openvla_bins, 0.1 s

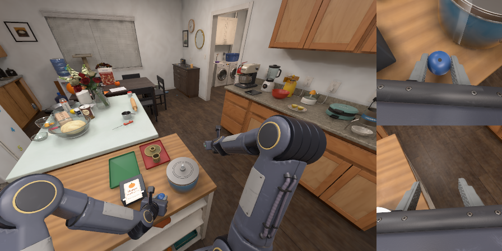R 140 115 799, -7 11 99, 100 -5 7, 66. L -140 374 676, 13 13 98, 99 10 -14, 38. Base. Camera 729, 0 -83 -56

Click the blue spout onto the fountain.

128 128 128 128 128 128 154 130 112 120 128 128 128 64 128 128 128
